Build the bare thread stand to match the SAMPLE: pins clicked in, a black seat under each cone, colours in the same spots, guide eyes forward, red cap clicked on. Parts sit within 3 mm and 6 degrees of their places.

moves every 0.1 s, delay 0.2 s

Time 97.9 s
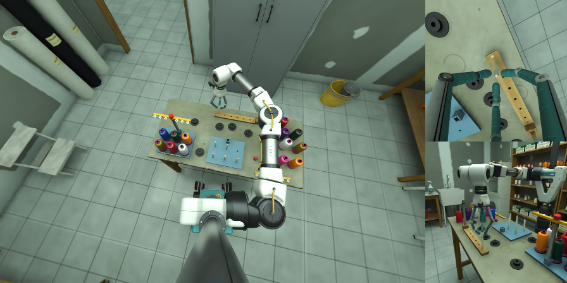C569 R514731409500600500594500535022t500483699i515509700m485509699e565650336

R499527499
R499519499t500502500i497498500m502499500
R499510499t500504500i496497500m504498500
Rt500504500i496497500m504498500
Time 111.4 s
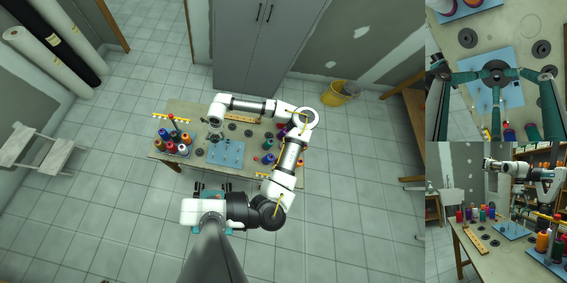C569 R505719341499600501584500554027t500481698i518510699m484509699e592635325

Ri481489493
hold
hold
hold
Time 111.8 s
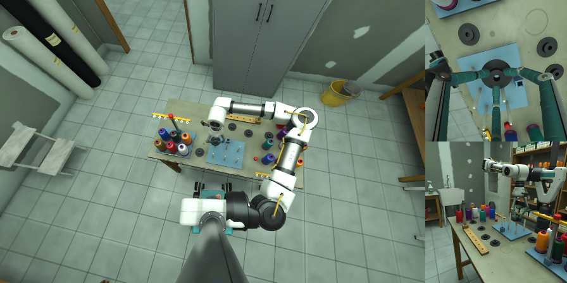C569 R506722340500600500584500554027t500481698i518510699m484510699e592636326

R499504499
R499509499
R499513499
R499516499
R499523499
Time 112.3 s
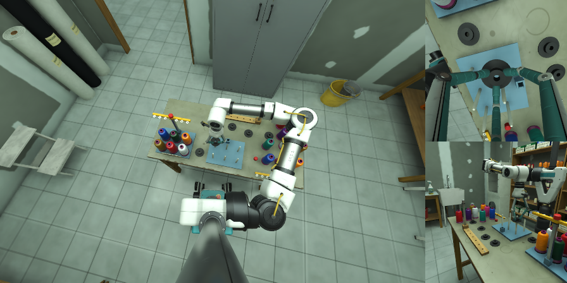C569 R506725340500600500584500554027t500481698i518510699m484510699e592638326

R499531499
R499540498
R499544499e499522503
R499542499
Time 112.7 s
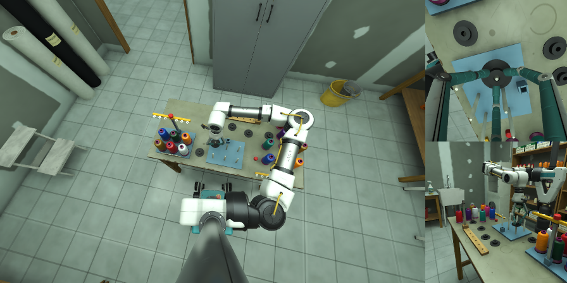C569 R506735340500600500584500554027t500481698i518510699m484510699e591643327

R499536499t500509498i485492495m512494496
R499526499t500503500i495497499m504498499
R499517499t500499500i501500500m499500500
R499508499i501501500m499501500
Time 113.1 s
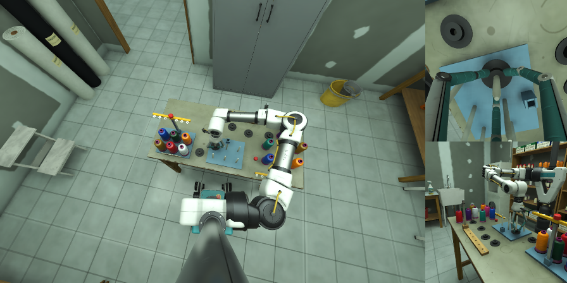C569 R506748340500600500584500554028t500480699i519510699m484510699e590650328

Rt500498500i501501500m499501500
Rt500498500i502501500m498501500
Rt500496500i503502500m497502500
Rt500498500
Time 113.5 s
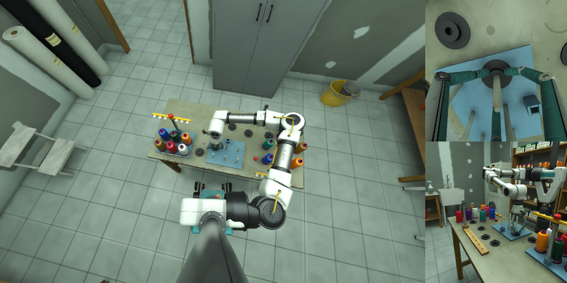C569 R506751340500600500584500554033t500477699i521512699m481511699e589651328

Ri503501500
R499496499i502501500
R499490499i501500500
R499478499t500499500m498501500
R499466499t500498500
